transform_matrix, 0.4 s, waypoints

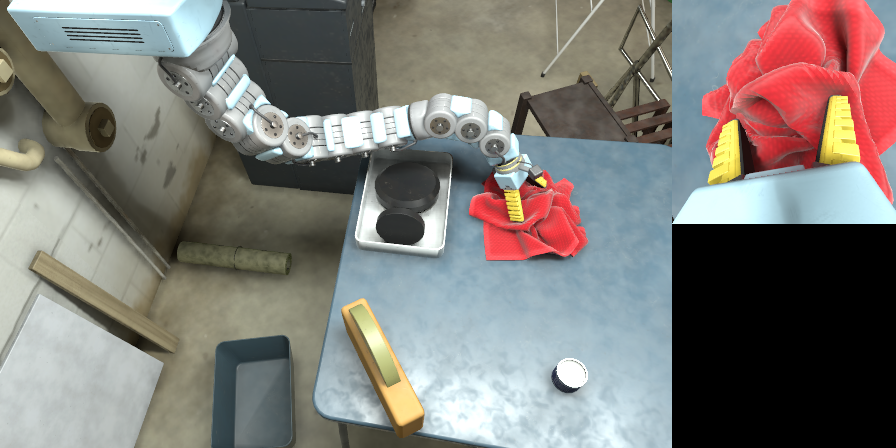R 821 56 735, 51 -24 -83, -44 -90 -1, 92. Camera 606 -733 1888, -19 49 -85, 98 19 -11
matrix: 0.741 -0.435 0.511 0.821 -0.363 -0.900 -0.240 0.056 0.565 -0.007 -0.825 0.735; gripper: 0.092

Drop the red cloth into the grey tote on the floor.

matrix: 0.743 -0.442 0.503 0.820 -0.365 -0.897 -0.249 0.055 0.562 0.001 -0.827 0.732; gripper: 0.074
